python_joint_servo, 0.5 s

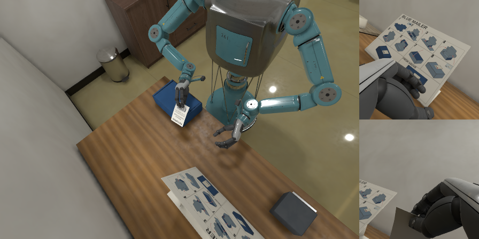R joints 60 36 -94 110 -55 -59 125, 532 -24 180, 72 51 -47, 55 0 84, 0, tips 16 42 123, 21 53 125, 4 52 124. L joints 43 52 -74 109 143 53 -4, 559 199 119, 71 -63 -32, -68 -73 -6, 28, tips 15 -26 124, 21 -69 126, 4 -69 125. Torso joints 302. Base. Camera 852 362 960, -28 -39 -88, -63 77 -14
right.servo_j([1.042, 0.628, -1.640, 1.926, -0.960, -1.024, 2.186])
right.gripper.move(0.000)
right.move_thumb(0.016, 0.042, 0.123)
right.move_index(0.021, 0.053, 0.125)
right.move_middle(0.004, 0.052, 0.124)
left.servo_j([0.742, 0.913, -1.295, 1.911, 2.504, 0.920, -0.071])
left.gripper.move(0.028)
left.move_thumb(0.015, -0.026, 0.124)
left.move_index(0.021, -0.069, 0.126)
left.move_middle(0.004, -0.069, 0.125)
torso.move(0.302)
base.move(0.000, 0.000, 0.000)

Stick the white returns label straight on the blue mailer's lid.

right.servo_j([1.042, 0.623, -1.640, 1.921, -0.956, -1.024, 2.183])
right.move_thumb(0.016, 0.051, 0.120)
right.move_index(0.021, 0.047, 0.123)
right.move_middle(0.005, 0.048, 0.121)
left.servo_j([0.742, 0.915, -1.294, 1.906, 2.504, 0.913, -0.066])
left.gripper.move(0.029)
left.move_middle(0.004, -0.069, 0.126)
base.move(-0.048, -0.054, -0.152)
